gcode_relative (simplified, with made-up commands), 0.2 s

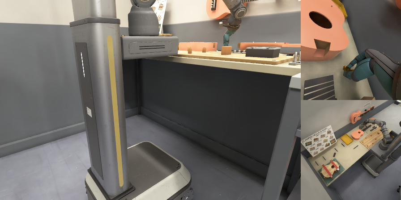R 628 -64 827, 0 0 -100, 73 68 0, 3, tips 13 28 104, 13 51 105, 5 37 57. Base. Camera -425 -652 877, 59 74 -32, 78 -62 -1

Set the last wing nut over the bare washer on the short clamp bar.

G91 G1 X-9.6 Y13.4 Z34.6 A0.0 B0.0 C0.0 S0.0
M100 (middle) 0.1 0.1 -2.4
